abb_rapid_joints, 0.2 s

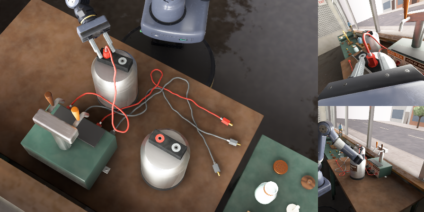R joints 55 27 101 78 85 53, 451 -178 281, 76 61 -22, 62 -78 0, 40. Torso joints 425. Camera 1224 89 1590, -41 -3 -91, -15 99 3
MoveAbsJ [54.8,26.7,101.1,77.9,85.0,52.6], vmax, fine, tool0;
g_MoveTo 40.3;
Set_torso [425.3];

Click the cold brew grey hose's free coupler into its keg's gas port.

MoveAbsJ [57.9,26.2,100.6,76.0,87.6,52.9], vmax, fine, tool0;
g_MoveTo 46.3;
